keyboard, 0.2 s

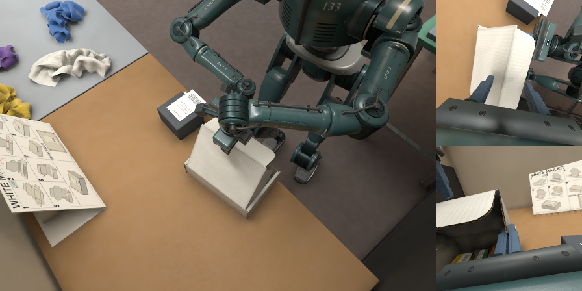R -95 879 517, -61 2 -79, -79 -2 61, 2. L -6 777 442, 0 97 23, 62 -18 76, 66. Base. Camera 1001, -6 88 48, 100 7 0

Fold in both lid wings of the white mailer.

R> x2 L> a2 f15 s1 x11
